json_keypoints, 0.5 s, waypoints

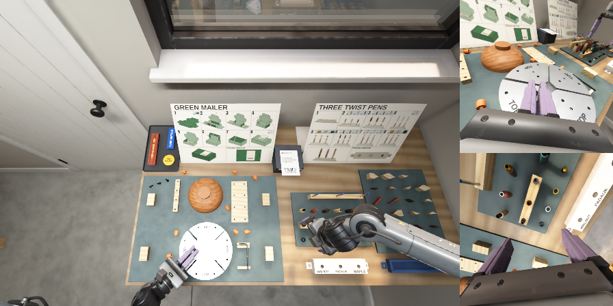R 219 -299 990, 0 0 -100, -86 -51 0, 94. L 164 133 941, 70 -63 -32, -67 -74 0, 9. Base. Head 0 69. Camera 216 0 1812, 36 0 -93, 0 -100 0
{"right": {"points": [219.0, -299.3, 1109.8, 267.9, -269.9, 989.9, 170.0, -328.3, 989.8]}, "left": {"points": [79.8, 209.4, 979.5, 154.7, 122.6, 941.2, 173.9, 144.0, 941.0]}, "base": [0.0, 0.0, 0.000], "head": [0.001, 1.200]}

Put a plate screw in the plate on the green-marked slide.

{"right": {"points": [219.0, -299.3, 1109.9, 267.9, -269.9, 989.9, 170.0, -328.4, 989.9]}, "left": {"points": [79.8, 209.4, 980.0, 151.1, 118.6, 941.7, 177.6, 148.1, 941.5]}}
